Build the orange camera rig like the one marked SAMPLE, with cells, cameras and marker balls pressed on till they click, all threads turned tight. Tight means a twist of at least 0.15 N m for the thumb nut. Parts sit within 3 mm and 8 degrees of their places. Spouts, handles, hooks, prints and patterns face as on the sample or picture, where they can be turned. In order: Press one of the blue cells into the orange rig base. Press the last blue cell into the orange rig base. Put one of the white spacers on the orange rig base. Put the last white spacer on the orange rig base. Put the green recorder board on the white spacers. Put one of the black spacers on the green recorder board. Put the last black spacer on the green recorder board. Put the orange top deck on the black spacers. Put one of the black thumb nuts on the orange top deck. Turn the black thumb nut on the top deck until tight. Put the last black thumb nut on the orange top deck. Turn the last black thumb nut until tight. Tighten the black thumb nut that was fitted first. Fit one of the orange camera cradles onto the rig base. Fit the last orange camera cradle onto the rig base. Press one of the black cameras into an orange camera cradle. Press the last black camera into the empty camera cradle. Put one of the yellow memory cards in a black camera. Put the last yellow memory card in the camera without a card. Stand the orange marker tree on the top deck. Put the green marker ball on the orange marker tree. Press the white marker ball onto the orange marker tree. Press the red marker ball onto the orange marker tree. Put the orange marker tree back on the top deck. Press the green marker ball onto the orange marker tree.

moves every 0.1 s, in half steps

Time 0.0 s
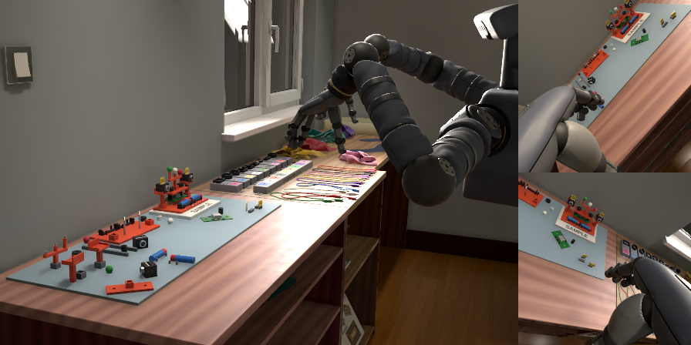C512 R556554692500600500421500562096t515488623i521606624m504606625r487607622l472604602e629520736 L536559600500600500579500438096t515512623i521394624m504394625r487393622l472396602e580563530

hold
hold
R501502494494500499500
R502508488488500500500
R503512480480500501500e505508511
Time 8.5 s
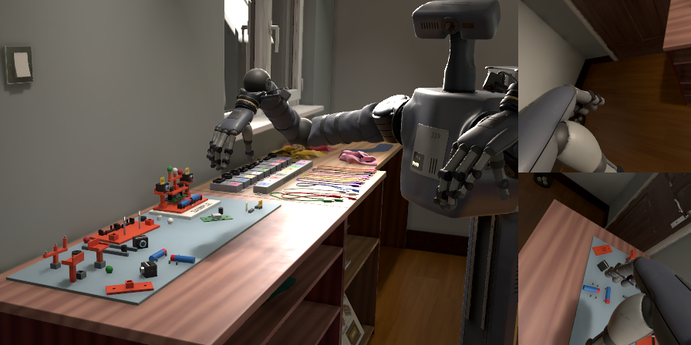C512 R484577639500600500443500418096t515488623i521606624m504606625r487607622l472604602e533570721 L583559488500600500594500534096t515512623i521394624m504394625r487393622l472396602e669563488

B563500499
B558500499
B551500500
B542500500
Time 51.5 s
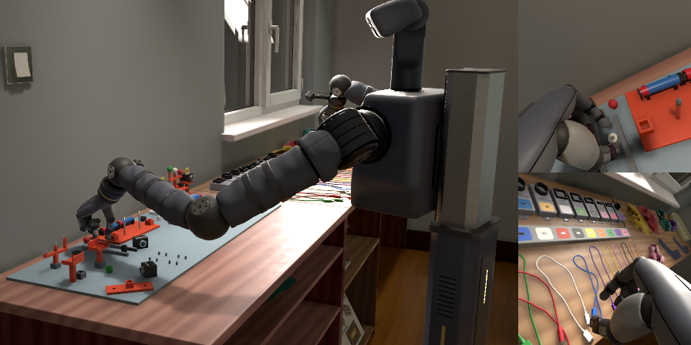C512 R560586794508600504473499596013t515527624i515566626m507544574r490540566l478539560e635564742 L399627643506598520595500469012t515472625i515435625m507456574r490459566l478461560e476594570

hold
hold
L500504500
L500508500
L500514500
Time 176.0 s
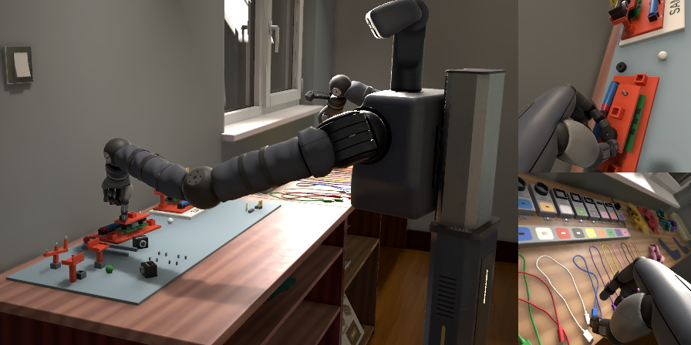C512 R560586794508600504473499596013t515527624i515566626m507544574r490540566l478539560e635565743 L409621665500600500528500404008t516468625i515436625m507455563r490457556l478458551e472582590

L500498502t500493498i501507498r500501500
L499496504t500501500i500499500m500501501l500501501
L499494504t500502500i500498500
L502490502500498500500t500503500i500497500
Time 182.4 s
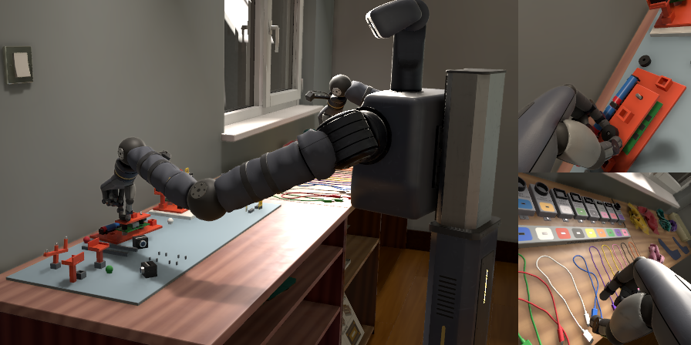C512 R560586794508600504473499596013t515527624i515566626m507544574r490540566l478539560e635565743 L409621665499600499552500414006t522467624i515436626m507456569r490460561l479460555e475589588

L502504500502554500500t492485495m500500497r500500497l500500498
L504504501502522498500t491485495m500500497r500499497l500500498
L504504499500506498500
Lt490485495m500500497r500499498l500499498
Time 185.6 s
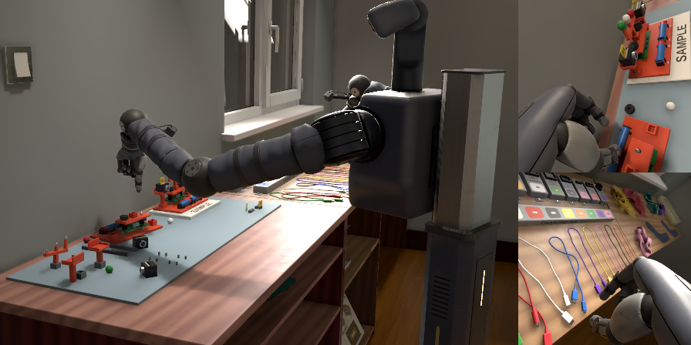C512 R579586797509600503482499598013t515527624i515566626m507544574r490540566l478539560e648565738 L416604684500600501528501404016t515475624i515431625m506457574r490460566l479461560e470579603

L502500502 B500500459
B500500477
R493498495 L495502493
R492498497 L495500493
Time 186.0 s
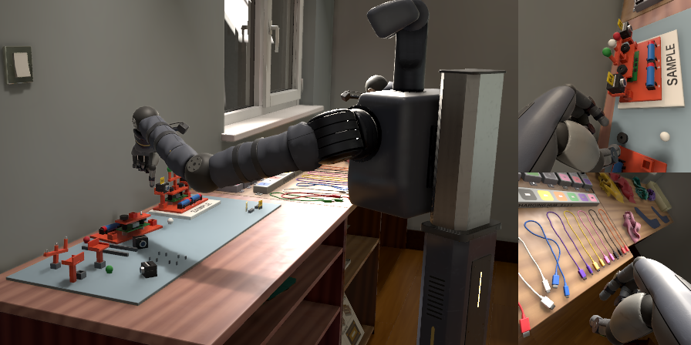C512 R594586797508600502490499600013t515527624i515566626m507544574r490540566l478539560e659565733 L423604698499600501520501402016t515475624i515431625m506457574r490460566l479461560e470579613

hold
L500500500
hold
hold
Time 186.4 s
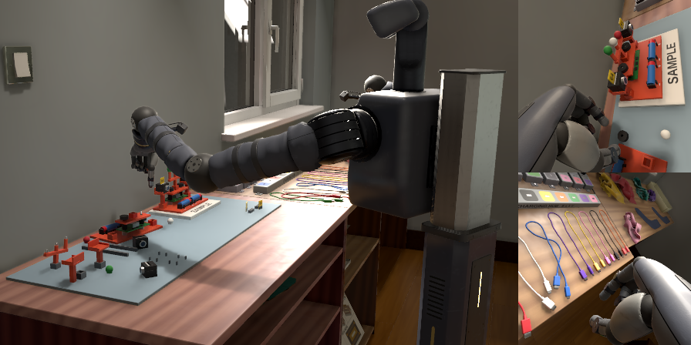C512 R594586798509600502490499599013t515527624i515566626m507544574r490540566l478539560e658565733 L422604698499600501520501402016t515475624i515431625m506457574r490460566l479461560e470579613

hold
L496510503500490500500t500502500i500498500
L491524509500476500500
L486544516500458500500
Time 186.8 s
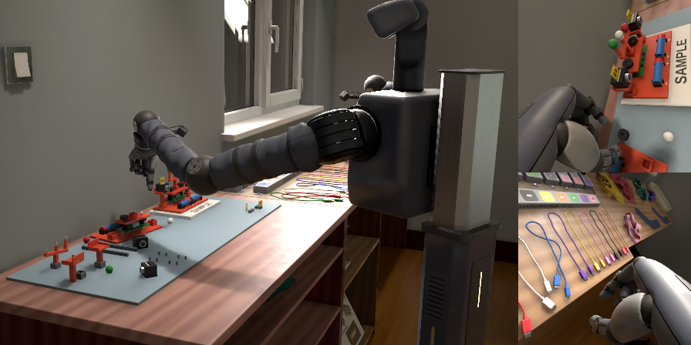C512 R594586798509600502490499599013t515527624i515566626m507544574r490540566l478539560e658565733 L421607699500600501532501405018t515477624i515430625m506457574r490460566l479461560e470580613

L479560521500444500500
L475572525500436500500
L474576527500434500500
L479566521500446500500
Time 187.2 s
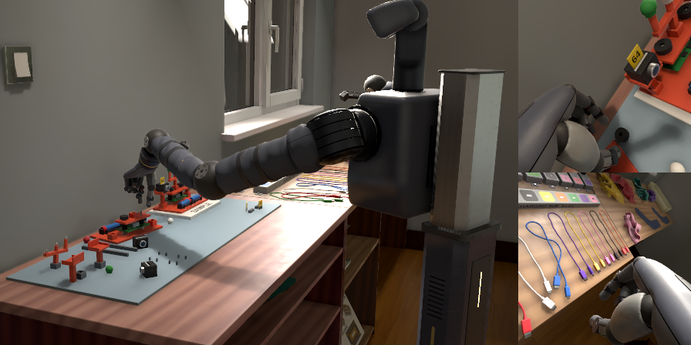C512 R594586798509600502490499599013t515527624i515566626m507544574r490540566l478539560e658565733 L416623704500600500570500429019t515477624i515429625m506457574r490460566l479461560e475584618

L486552514500462500500
L491528507500480502500
L498510502
hold
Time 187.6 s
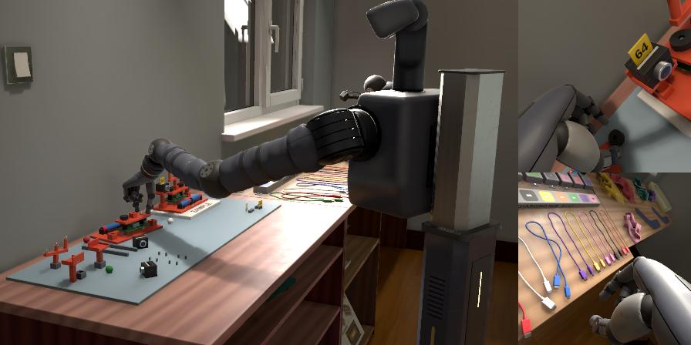C512 R594586798509600502490499599013t515527624i515566626m507544574r490540566l478539560e658565733 L414628705500600500579500438019t515477624i515429625m506457574r490460566l479461560e478585623

hold
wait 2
L500504500
L500506500
L500514500
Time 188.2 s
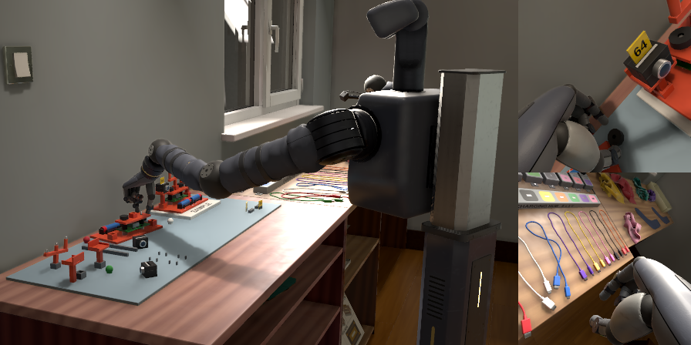C512 R594586798509600502490499599013t515527624i515566626m507544574r490540566l478539560e658565733 L414628705500600500579500438019t515477624i515429625m506457574r490460566l479461560e478585623

L500518500
L500520500
L500518500
L500512500
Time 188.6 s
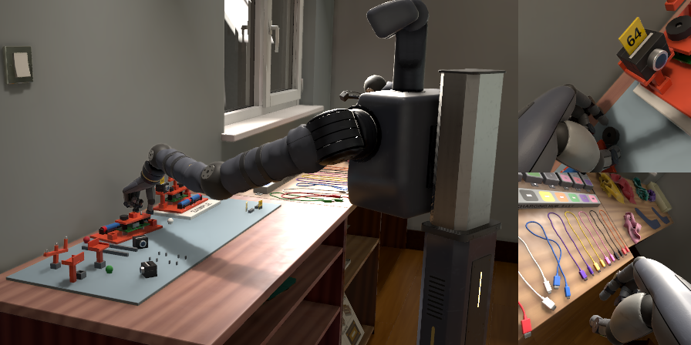C512 R594586798509600502490499599013t515527624i515566626m507544574r490540566l478539560e658565733 L414632705500600500579500438019t515477624i515429625m506457574r490460566l479461560e478586623

hold
hold
hold
Lt500496500i500504500
hold
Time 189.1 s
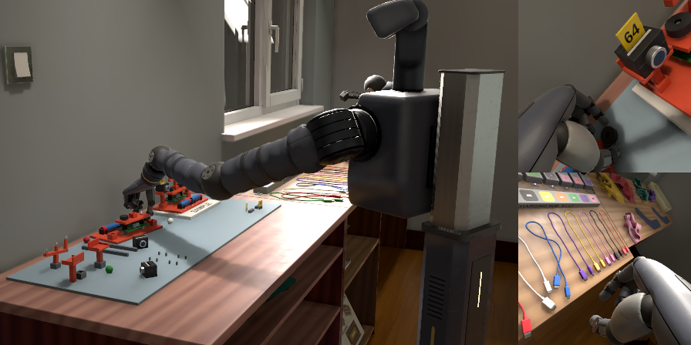C512 R594586798509600502490499599013t515527624i515566626m507544574r490540566l478539560e658565733 L414633705500600500579500438018t515476624i515430625m506457574r490460566l479461560e479586623

Lt500496500i500504500
Lt500497500i500504500
Lt500497500i500504500
Lt500497500i500504500
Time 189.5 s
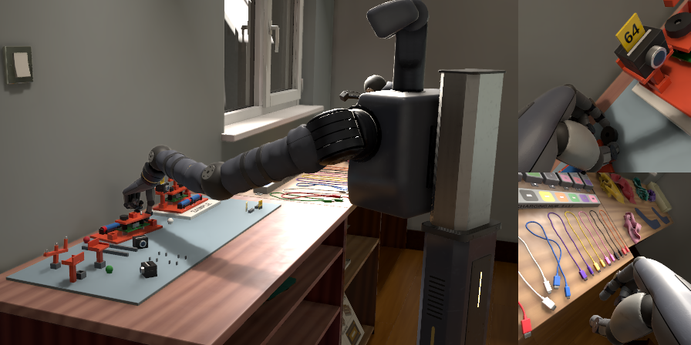C512 R594586798509600502490499599013t515527624i515566626m507544574r490540566l478539560e658565733 L414633705500600500579500438011t516472624i515435625m506457574r490460566l479461560e479586623

Lt499497500i500505500
Lt500499500i500503499
Lt500492498i501509497m500500498r500500498l500500498
Lt502485496i502514495m500500497r500500497
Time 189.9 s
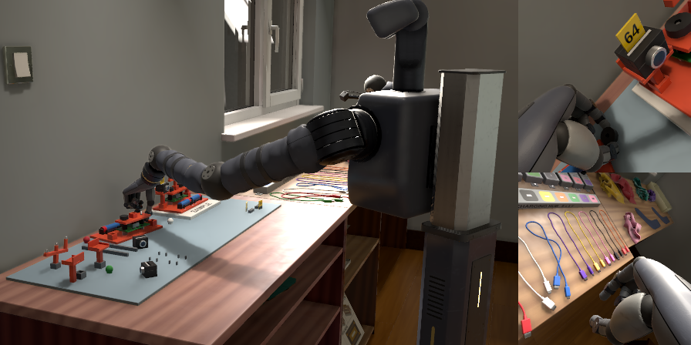C512 R594586798509600502490499599013t515527624i515566626m507544574r490540566l478539560e658565733 L414633705500600500579500438009t515471624i515438625m506457573r490460565l479461559e479586623

Lt502483495i502515495m500500497l501500497
Lt502483495m500500497r500500497l501500497
Li503515495m500500497r500500497
Lm500500497r500500497l500500498
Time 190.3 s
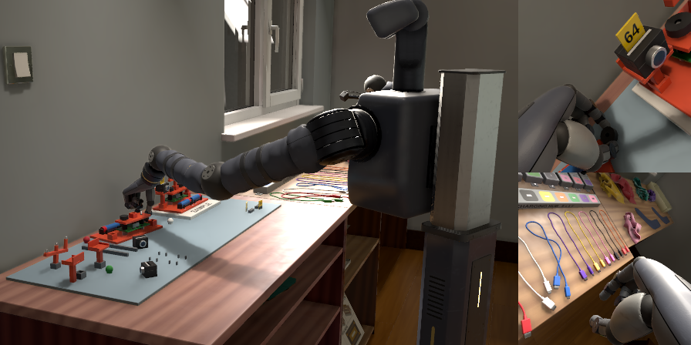C512 R594586798509600502490499599013t515527624i515566626m507544574r490540566l478539560e658565733 L414633705500600500579500438008t515470624i516438625m507457569r490460561l479461556e479586623

Lm500500497r500500497l500500498
L500494500
L500482498m500500497r500499497l500499498
L501464490500492500500
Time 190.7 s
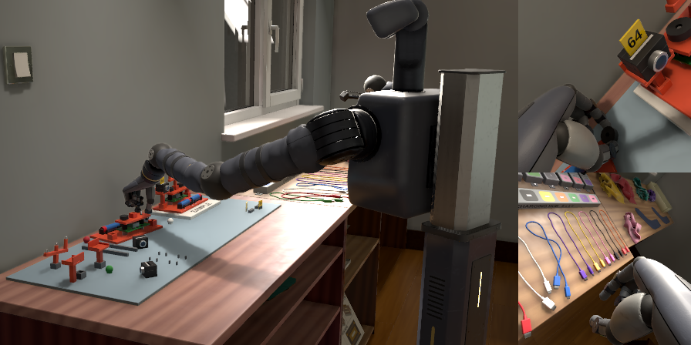C512 R594586798509600502490499599013t515527624i515566626m507544574r490540566l478539560e658565733 L414630705500600500579500439008t515470624i517438625m507456566r491459558l479460553e478586623

L503448474500480500500m500500497l500499498
L508440451500464500500m500499498r499499498
L512438425500448498500
L513446413500438498500
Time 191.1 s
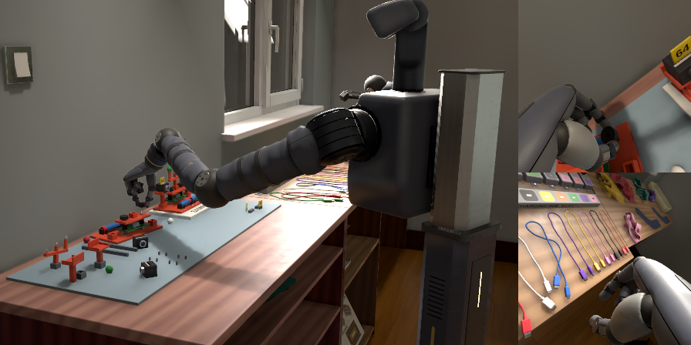C512 R594586798509600502490499599013t515527624i515566626m507544574r490540566l478539560e658565733 L416618693500600501594500465008t515470624i517438625m507456564r490458556l479459552e476589615

L513460415498438500500m500499499r500498499l500499499e491512461
L513484433498450500500e493510473
L508504455498466500500
L503514476498482498500
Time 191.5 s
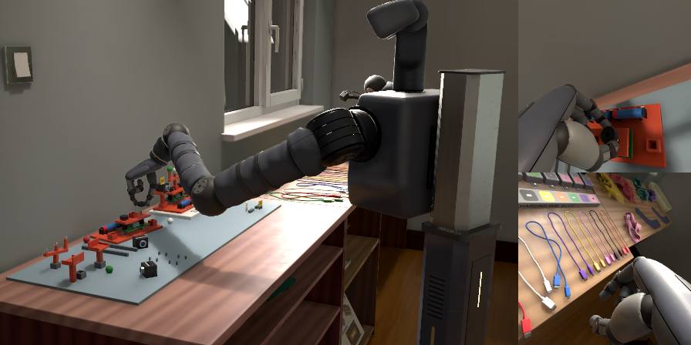C512 R594586798509600502490499599013t515527624i515566626m507544574r490540566l478539560e658565733 L418615681499600500600501496009t515470624i517438625m507455563r490457556l478458551e474592609

Lt503484495i501515495
hold
L502500500
hold
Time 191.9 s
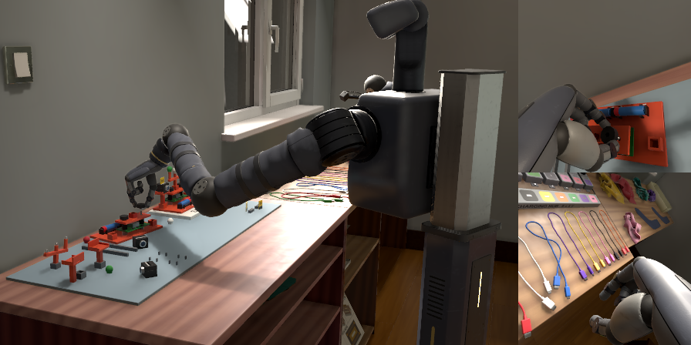C512 R594586798509600502490499599013t515527624i515566626m507544574r490540566l478539560e658565733 L418616680500600500600500497009t516470624i515438625m507455563r490457556l478458551e474592608

L500502500
L498502500
L498504500
L500506500
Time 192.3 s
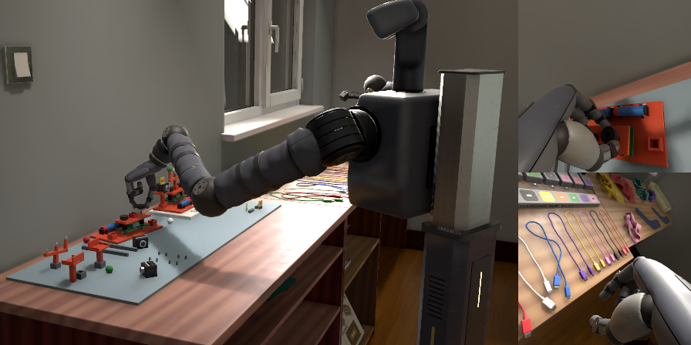C512 R594586798509600502490499599013t515527624i515566626m507544574r490540566l478539560e658565733 L418617680500600500600500497009t516470624i515438625m507455563r490457556l478458551e475592608

L500510500
L500510500
L500510500
L500508500
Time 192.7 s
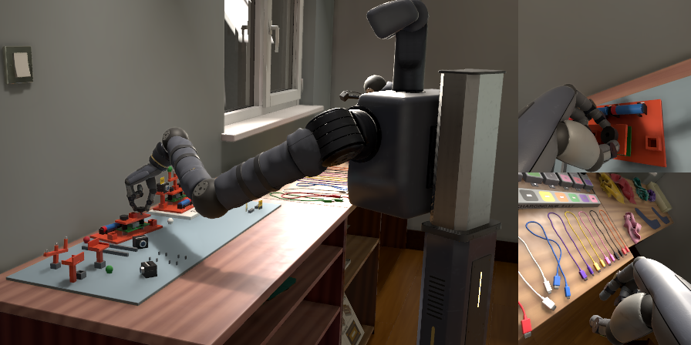C512 R594586798509600502490499599013t515527624i515566626m507544574r490540566l478539560e658565733 L418619680500600500600500497009t516470624i515438625m507455563r490457556l478458551e475593608

L500508500
L500508500
L500506500
hold
hold
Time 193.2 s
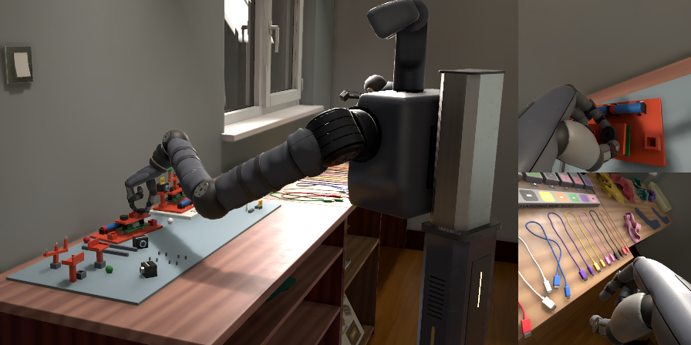C512 R594586797509600502490499599013t515527624i515566626m507544574r490540566l478539560e658565733 L418620680500600500600500497008t516470624i515438625m507455563r490457556l478458551e475594608

L502500500500538500500t501483495i503517495
L504498499500574500500
L504498499500590500500
L502498498500592498500
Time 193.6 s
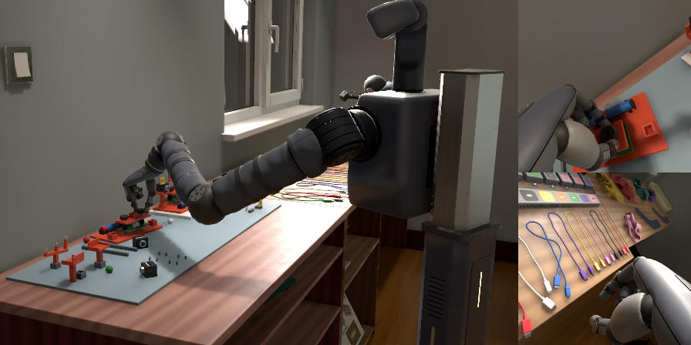C512 R593586797509600502490499599013t515527624i515566626m507544574r490540566l478539560e658565733 L419620680500600499590500456008t516468624i516436626m507455563r490457556l478458551e473594599

L500498498500594498500i503519493
L500500500502594498500
L500500500502592500500
L500498502502586500500
